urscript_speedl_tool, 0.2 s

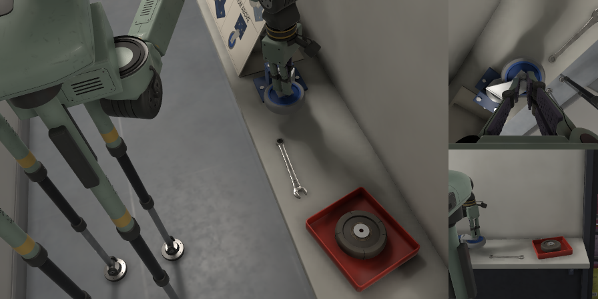R 42 750 769, 1 100 -1, -56 0 -83, 12. Camera 863, -11 78 61, 99 13 0

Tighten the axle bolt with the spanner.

speedl(in_tool([0.001, 0.003, 0.000, -0.01, -0.01, 2.20]), a=5)
rq_move(240)
